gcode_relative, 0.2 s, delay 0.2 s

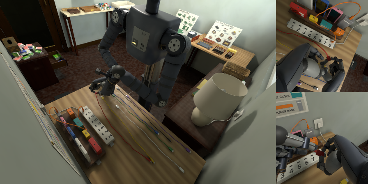R 409 -86 154, 57 40 -72, 66 -74 12, 5, tips 17 32 106, 18 60 108, 6 45 63, -10 43 56, -22 42 51. L 392 -47 227, -10 -79 -60, -58 -45 68, 15, tips 15 -25 124, 16 -68 125, 7 -43 75, -10 -40 66, -22 -39 60. Base. Camera 708 497 856, -56 -42 -72, -69 71 12

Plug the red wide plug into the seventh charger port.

T1 G91 G1 X0.0 Y0.0 Z0.0 A0.0 B0.0 C0.0 S0.0
T2 G91 G1 X-6.8 Y-11.2 Z-12.9 A-1.1 B-0.3 C2.5 S15.2
